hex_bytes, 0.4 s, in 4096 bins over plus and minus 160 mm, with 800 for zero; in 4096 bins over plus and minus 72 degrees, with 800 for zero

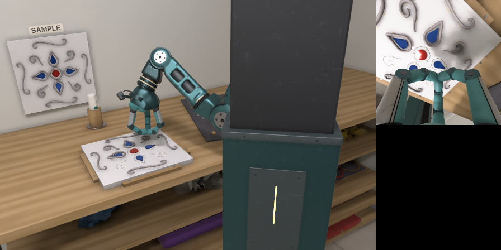R -149 473 995, 0 100 0, 84 0 54, 0, tips 0 -8 136, 7 4 137, -6 4 137. Base. Camera 538, -2 41 91, 100 4 0

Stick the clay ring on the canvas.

7FE80161E800800800FFF800800800800800800800800800800800800
